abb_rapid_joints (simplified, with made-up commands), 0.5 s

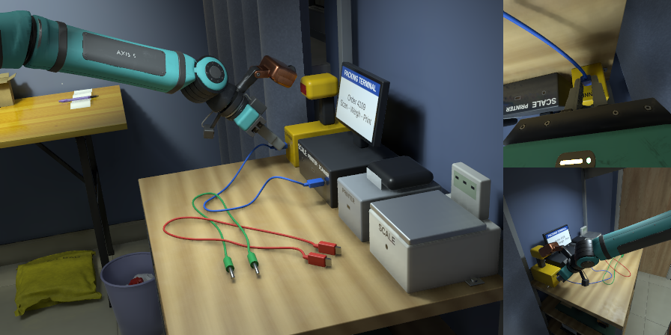R joints -19 12 100 -29 31 42, 870 221 875, 67 -3 -74, 4 100 0, 17. Camera 499 -1044 1338, 22 90 -37, 96 -27 -9
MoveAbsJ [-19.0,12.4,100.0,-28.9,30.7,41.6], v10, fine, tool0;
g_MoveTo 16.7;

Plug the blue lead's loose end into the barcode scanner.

MoveAbsJ [-18.7,13.3,99.0,-29.1,30.2,41.6], v20, fine, tool0;
g_MoveTo 7.8;
